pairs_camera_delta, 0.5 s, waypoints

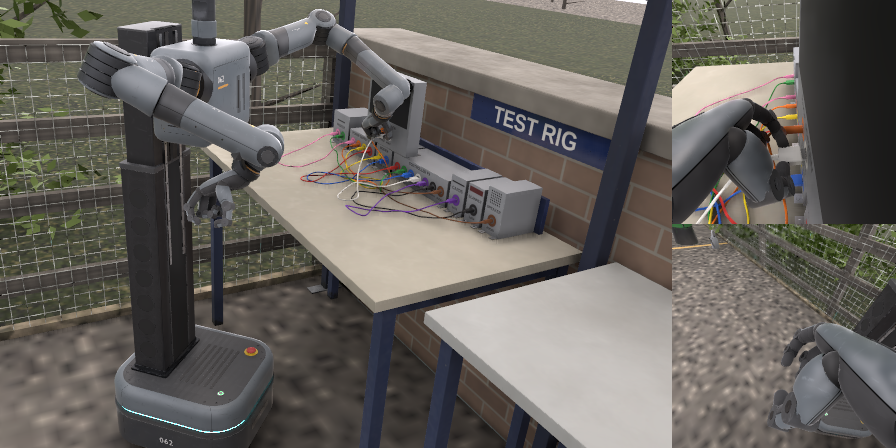R -277 6 1348, -15 99 -6, -89 -11 45, 18, tips 17 23 108, 26 71 109, 6 44 75, -13 40 67. L 159 -295 2137, 34 66 67, 73 26 -63, 7, tips 15 -29 107, 25 -60 110, 6 -45 63, -14 -43 57. Base. Camera 1568, 7 -91 -41

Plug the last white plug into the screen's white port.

R: position x=+1 y=+0 z=+0 rotation rx=+0.0 ry=+0.0 rz=+0.1 grip=+1 thumb thumb_x=+0 thumb_y=+0 thumb_z=+0 index index_x=+0 index_y=+0 index_z=+0 middle middle_x=+0 middle_y=+0 middle_z=+0 ring ring_x=+0 ring_y=+0 ring_z=+0 | L: position x=+4 y=-1 z=+4 rotation rx=+1.7 ry=+0.1 rz=+0.2 grip=-7 thumb thumb_x=+6 thumb_y=-18 thumb_z=-8 index index_x=-2 index_y=+18 index_z=-12 middle middle_x=+0 middle_y=+0 middle_z=-1 ring ring_x=+0 ring_y=+0 ring_z=+0 | base forward=+0 left=+0 turn_left=+0.0
